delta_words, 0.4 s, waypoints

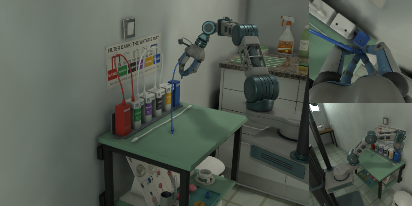R 157 531 1929, -46 89 1, 61 30 73, 7, tips 0 -17 156, 18 0 156, 0 9 156, -9 0 156. Camera 719, 0 34 94, 100 -1 0

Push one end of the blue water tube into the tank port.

R left 15 down 1 near 1 tipnear 1 tipright 1 close 7t500516491i473500483m500475482r525500482
